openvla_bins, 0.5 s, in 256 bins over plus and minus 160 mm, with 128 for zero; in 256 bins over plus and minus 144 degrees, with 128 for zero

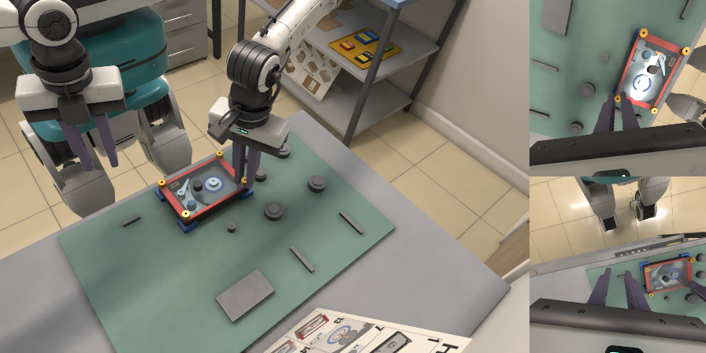R -278 -28 631, -9 62 78, 95 -18 25, 30. L -39 4 733, -9 62 78, -92 -35 18, 13. Base. Camera 634, 9 -62 -78

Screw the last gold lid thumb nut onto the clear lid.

128 128 128 128 128 128 60 128 128 127 124 160 168 0 128 128 128
